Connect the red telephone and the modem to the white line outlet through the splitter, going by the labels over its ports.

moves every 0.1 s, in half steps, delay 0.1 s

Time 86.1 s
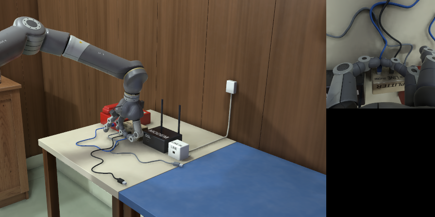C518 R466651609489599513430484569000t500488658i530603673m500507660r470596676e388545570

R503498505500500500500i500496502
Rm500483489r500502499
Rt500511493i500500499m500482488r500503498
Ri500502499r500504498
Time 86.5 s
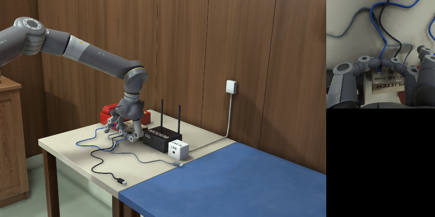C518 R466651609489599512430484569000t500488658i530598675m500507660r470596676e388545570

R505498504502498499500t500512493i500503498m500481487r500504498
R506498506500496500500m500480487
R506498506500496500500t500513492m500480486
R506498506502496499500m500479485
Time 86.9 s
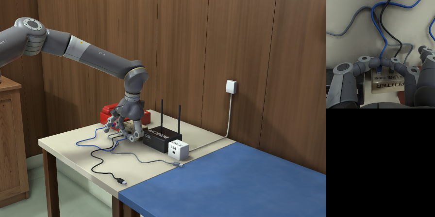C518 R467651610489599512428484568000t500488658i530601673m500507661r470600674e388546570

R507496508501494497500t500514491i500499501m500478484r500499500
R507496508499494498500i500498501m500477484r500499501
R508496509500496500500t500515490m500477483r500498501
R509496511502496499500i500498501m500476483
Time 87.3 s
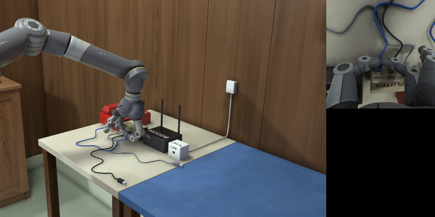C518 R467651610489599511425485565000t500488658i530600674m500507661r470600674e389546570

R511496514t500516490i500498501m500475482r500498501
R516496518i500497501r500498501
R519496519t500515491i500498501m500477484
R519496519t500512492i500501500m500479486r500501500
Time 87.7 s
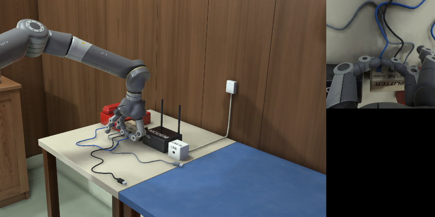C518 R468651611489599511424484564000t500488658i530597675m500508661r470597675e390547569

R519496519502500499500t500510493i500504498m500482489r500503499
Rt500508495i500506497m500486492r500506497
R513498513t500506496i500508496m500489494r500507496
R505498509t500504497i500510495m500493496r500509494
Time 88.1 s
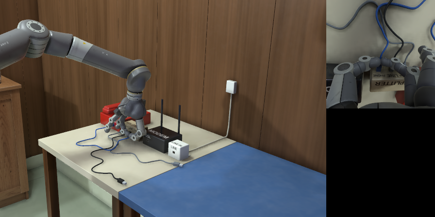C518 R468651611488599510424484563000t500488659i530601673m500508661r470601673e391548569

R500500504i500510494r500510494
R497502499i500508495r500509494
R496502498i500505496m500492496
Rt500505497m500491495
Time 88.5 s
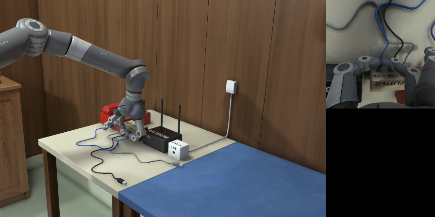C518 R468651611489599511424484564000t500488659i530613667m500508661r470613666e390546569

Rt500506497m500490495
Rt500506496i500499500m500490494r500499501
Rt500507496i500499501m500489494
Ri500498501r500498501
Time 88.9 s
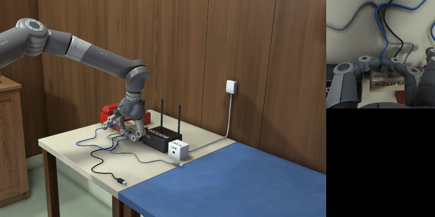C518 R468651611489599511424484564000t500488659i530613666m500507661r470614665e390546569

Rt500506496i500499501m500490494
Rt500503497i500502499m500495496r500502498
Rt500496499i500509494m500504498r500508494
Rt500492499i500511491m500511499r500509493
Rt500491500i500508493m500512500r500508494
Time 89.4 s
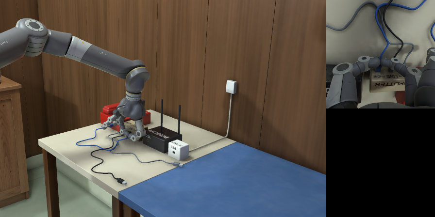C518 R467651611489599511424484563000t500486658i530619662m500509659r470617663e389546569

Rr500505496
Rt500497500i500503497m500503500r500504497
Rm500501500
Ri500503497
Ri500503497
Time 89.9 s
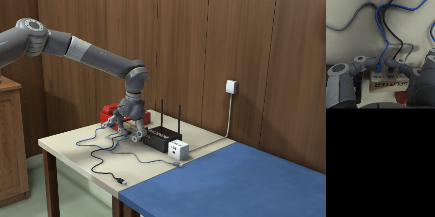C518 R467651611489599511424484563017t500479657i530619662m500519660r470625657e389546569

Ri500503497
R499500498i500503497
Ri500503497
R500496500t500496500m500504500
R503482493t500487500i500505496m500513500
R507468481499500498500t500483505m500520509
